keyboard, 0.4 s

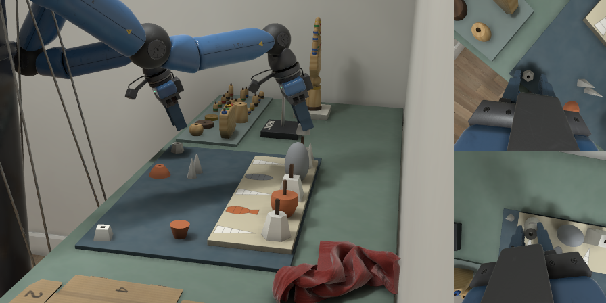R 199 487 1664, 37 93 4, 13 0 -99, 29. L -124 531 1801, 35 93 12, 31 0 -95, 40. Base. Camera 1382, 0 32 95, 100 -1 0

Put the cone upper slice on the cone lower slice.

R> f10 s1 x6
